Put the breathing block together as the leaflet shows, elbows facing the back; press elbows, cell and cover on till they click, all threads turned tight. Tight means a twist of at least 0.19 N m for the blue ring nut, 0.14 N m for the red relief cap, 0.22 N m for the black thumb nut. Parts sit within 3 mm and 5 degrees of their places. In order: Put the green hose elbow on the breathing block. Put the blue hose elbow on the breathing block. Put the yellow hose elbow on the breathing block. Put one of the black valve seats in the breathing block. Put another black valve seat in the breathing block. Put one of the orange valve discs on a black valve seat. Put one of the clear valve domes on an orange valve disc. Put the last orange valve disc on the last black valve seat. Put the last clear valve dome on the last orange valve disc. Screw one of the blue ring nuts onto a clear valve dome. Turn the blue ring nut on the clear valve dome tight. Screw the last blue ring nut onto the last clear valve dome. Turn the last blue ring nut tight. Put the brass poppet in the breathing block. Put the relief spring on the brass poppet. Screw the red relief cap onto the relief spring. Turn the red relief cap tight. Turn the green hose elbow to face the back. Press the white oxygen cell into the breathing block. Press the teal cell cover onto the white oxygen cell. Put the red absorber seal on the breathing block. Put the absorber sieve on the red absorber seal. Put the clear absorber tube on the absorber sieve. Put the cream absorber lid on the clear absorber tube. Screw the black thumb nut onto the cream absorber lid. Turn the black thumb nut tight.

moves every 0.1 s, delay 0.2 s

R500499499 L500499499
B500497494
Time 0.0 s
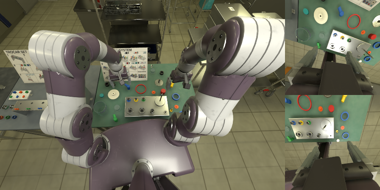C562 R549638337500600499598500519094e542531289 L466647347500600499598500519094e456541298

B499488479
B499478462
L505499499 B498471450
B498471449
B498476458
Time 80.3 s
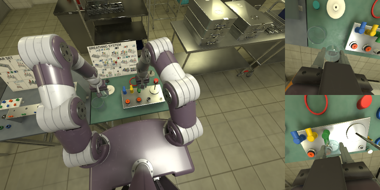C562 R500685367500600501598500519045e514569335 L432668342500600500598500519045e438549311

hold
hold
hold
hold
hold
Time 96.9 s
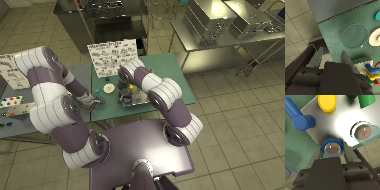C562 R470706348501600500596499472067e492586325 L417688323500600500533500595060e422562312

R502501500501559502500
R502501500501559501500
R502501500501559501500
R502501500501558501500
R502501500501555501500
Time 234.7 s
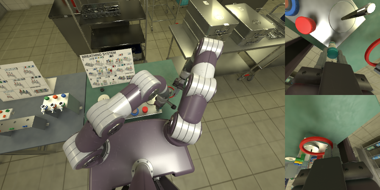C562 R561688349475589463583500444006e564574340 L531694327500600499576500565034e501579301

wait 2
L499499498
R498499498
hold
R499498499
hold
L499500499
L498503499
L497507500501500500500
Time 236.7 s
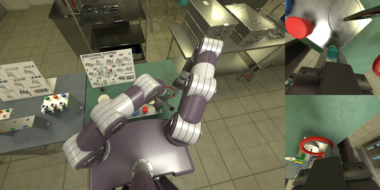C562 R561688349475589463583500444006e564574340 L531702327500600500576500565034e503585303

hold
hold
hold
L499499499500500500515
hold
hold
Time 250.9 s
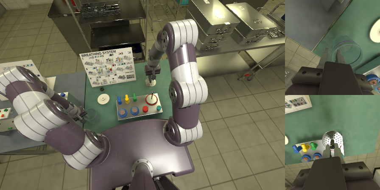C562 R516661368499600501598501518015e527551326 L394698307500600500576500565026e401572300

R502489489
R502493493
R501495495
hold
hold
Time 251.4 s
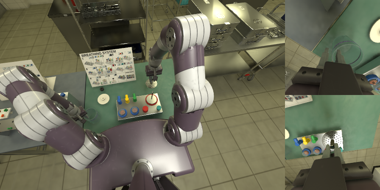C562 R517654361499600500598501519015e529543318 L394698307500600500576500565026e401572300

hold
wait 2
R502500494e499495504
R504502487500500499500e499494501 Le500500500
R505504480 Le501501499
R506505475 Le503502497
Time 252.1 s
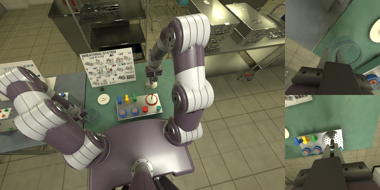C562 R517656359499600500598501519015e529544317 L394700307500600500576500565026e400573300

R506504474 Le503500497
R505505477499500500500 Le503501497
R504507486 Le503501497
R502509495 Le503501497
R501513498 Le503501497
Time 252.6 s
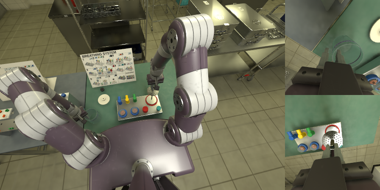C562 R519660348500600500598500519015e529542314 L394701307500600500576500565026e400574301

R501517499 Le503501497
R501522499 Le503501497
R501526499 Le503501497
R501529499 Le503501497
R501529499 Le503501497
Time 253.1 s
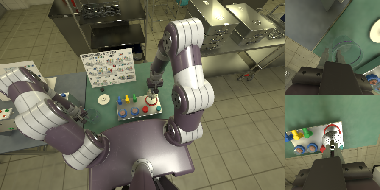C562 R519669347500600499598500519015e527547320 L394701307500600500576500565026e400574301

R501528499 Le503501497
R502528499 Le503501497
R502527499 Le503501497
R502524499 Le503501497
R502518499 Le503501497
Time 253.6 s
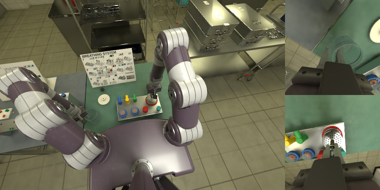C562 R519685347500600499598500519015e525559330 L394701307500600500576500565026e400574301

R502511499 Le503501497
R502505499 Le503501497
Le503501497
Le503501497
Le503501497
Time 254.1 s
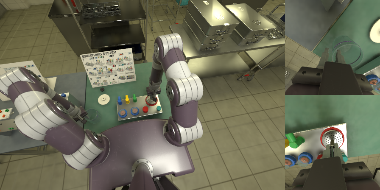C562 R519693347500600500598500519014e523566334 L394701307500600500576500565026e400574301

Le503501497
Le503501497
R502499499500500499540e500500501 L501499499500500500474e504501496
R502499499500500499540 Le508502491
R502499499500500500540 L502499499501500500500
R501498500500500500540
R500498500500500500540
R500493500e499499501 Le508502491
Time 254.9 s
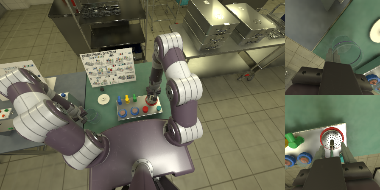C562 R520692347501600499598500519054e523566335 L394700307500600500576500565005e401573299

R501485499 L500497500
R501472498 L501492499
R501461499 L502485499
R500457499 L509477501
R501460498 L519470505500501499500
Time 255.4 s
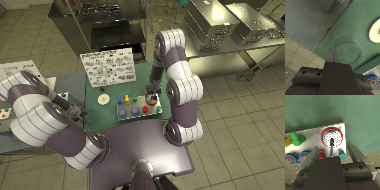C562 R519685347501600500598500519094e524560332 L394699307500600501576500565005e404573296

R505472497500497500500 L533466511500503499500
R511486495500495500500 L546466515500504499500
R520503492499492500500 L552468517500504500500
R530516489499489500500 L554469518500504499500
R544523486500492500500 L555469518500505499500
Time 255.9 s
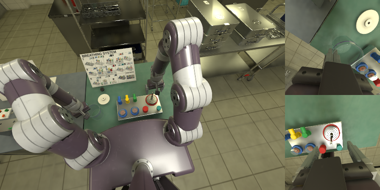C562 R521669346501600500597499523094e528547321 L407684311500600501578500562005e417559297

R555522486 L556470518500506499500
R561521487501503499500 L557472518500506498500
R562520488500507499500 L557473518500507498500
R556517490500509499500 L557474519500508498500
R548512494500508499500 L557476519500509498500
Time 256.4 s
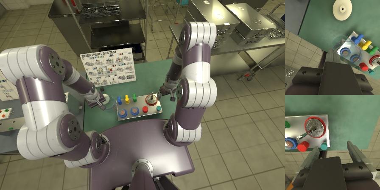C562 R544680340500600500595500532094e544553328 L435669320499600500584501555005e440546294

R535507497500506499500 L557476519501509498500
R522503499501504499500 L556476519501510498500
R510499500 L556475518500511498500
R503497501500501499500 L556475519500511499500
L556476520500511499500
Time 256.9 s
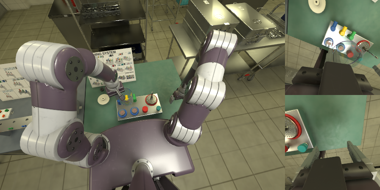C562 R565687336500600500598500520094e562560328 L464656331499600501592500540005e455542290

L556478519500510498500
L555480519501508498500
L551484518501507499500
L540493514500505499500
L528504510
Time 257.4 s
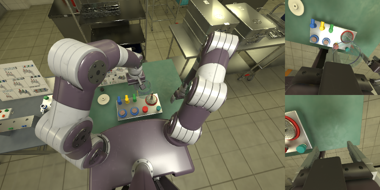C562 R566687337501600500598499519094e561560326 L493644341499600500597500523005e467543293

L515517506501501499500
L505527502501501499500
L500536500
L499542499
L500541499
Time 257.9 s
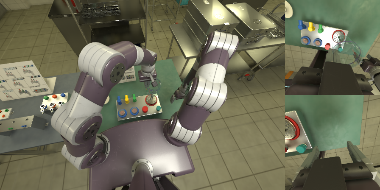C562 R566687337501600500598499519094e561560326 L506649346500600500598500518005e476550298

L500537500
L499527499
L499518499
L499509499
L499505498
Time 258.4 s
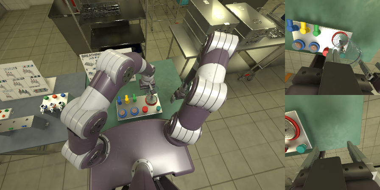C562 R566687337501600500598499519094e561560326 L506669346500600500598500518005e480561305

hold
hold
hold
hold
L499499499
hold
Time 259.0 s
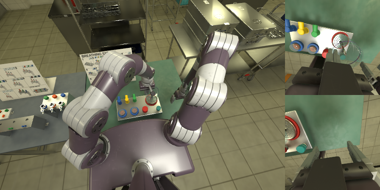C562 R566687337501600500598499519094e561560326 L506672346500600500598500518005e481563306

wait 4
R498499498 L499498498
hold
hold
R499499499
hold
L499499499
L499504499
L499510499
L499516499
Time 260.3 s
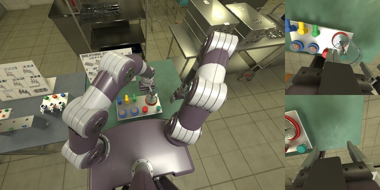C562 R565687336501600500598500519094e561560326 L506672346500600501598500518005e481562306

L499520499
L500519500
L500515499
L499511499
L499508499
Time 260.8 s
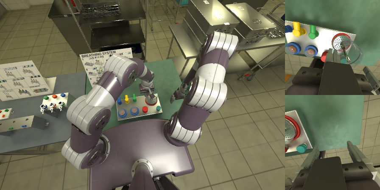C562 R565687336501600500598499519094e561560326 L506681346500600500598500518005e482569309

L499504499
hold
hold
hold
L499499499500500500515
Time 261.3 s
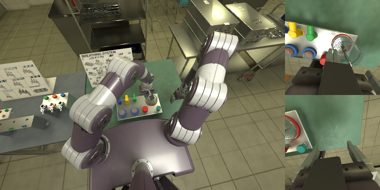C562 R565687336501600500598499519094e561560326 L506685346500600500598500518005e483572311

hold
hold
L500498498
L500493498
L499487499
L497481499
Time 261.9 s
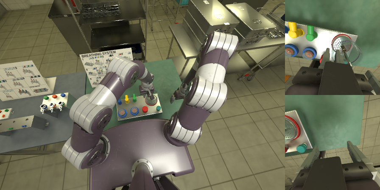C562 R565687336501600500598499519094e561560326 L506685346500600500598500518020e483571310

L493477499
L481482500500498500500
L467491503500497500500
L453500505500496500500
L443507507500494500500
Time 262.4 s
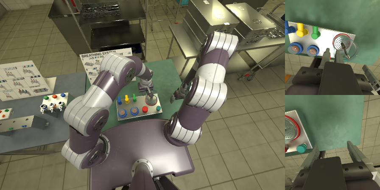C562 R565687336501600500598500519094e561560326 L503676347500600501598500519020e479564308

L439512508500494500500
L439515508500494501500
L440516508500494501500
L440517508500495501500
L439518507500497501500
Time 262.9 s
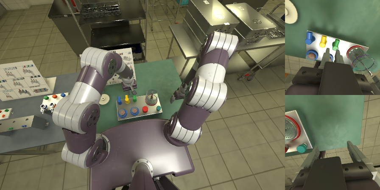C562 R566687336501600500598499519094e561560326 L475680351501600500596499528020e464564314

L439519506
R499499499 L440521505
L441523503501503501500
L442524501501506501500
L445525500501507501500
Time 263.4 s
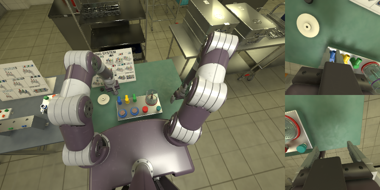C562 R566687336501600500598499519094e561560326 L444690355501600500594499533020e444572320

L453522499501507501500
L463518499500507501500
L474512499500505502500
L483508499501503502500
L491505499
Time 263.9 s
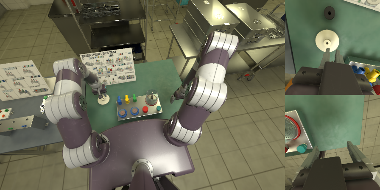C562 R566687336501600500598499519094e562560326 L419702355502600500598498521020e427584322

L495502499
L498500499500501500500
hold
hold
hold
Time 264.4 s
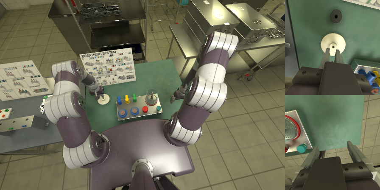C562 R566687336501600500598499519094e562560326 L413705355501600500598499518020e424586322

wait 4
L501500500
hold
L500499499
hold
L500499499500500500532
hold
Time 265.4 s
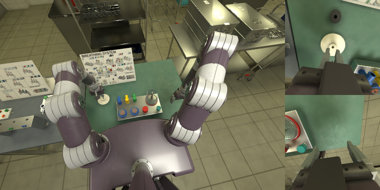C562 R566687336501600500598499519094e562560326 L413705355501600500598499518020e424587322

hold
hold
L500500499
L500505499
L501511499
L501518499
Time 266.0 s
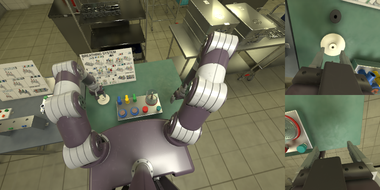C562 R566687336501600500598499519094e562560326 L414705355501600500598499518052e424587323

L501523500
L501521500
L500514499
L500506499
hold
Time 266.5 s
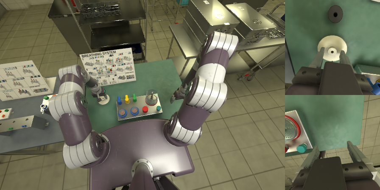C562 R566687336501600500598499519094e562560326 L414715355501600500598499518052e424595324

hold
hold
L500500499500500501469
hold
L500499499
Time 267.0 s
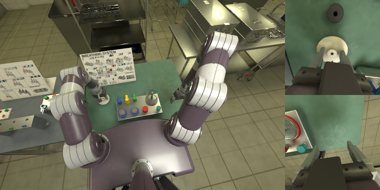C562 R566687336501600500598499519094e562560326 L414717355500600500598500518052e424597325

hold
hold
L499498499
L500492499
L501484500500499500500
L508471501500497500500
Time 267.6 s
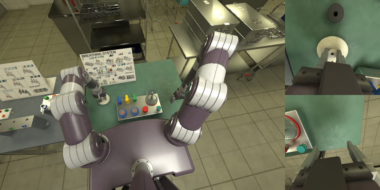C562 R566687336501600500598499519094e562560326 L414716355500600500598500518029e424597325

L516460503500495499500
L529454505500492499500
L540453507500489500500
L548455507499490500500
L553459505499493499500
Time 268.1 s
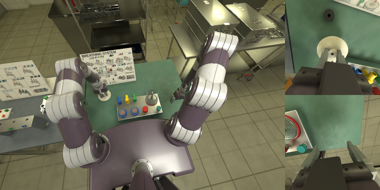C562 R566687336501600500598499519094e562560326 L423698357500600501596500527029e430583323

L557465502
L559471499500500499500
L561475497500503499500
L563477497500505499500
L564478496499505499500
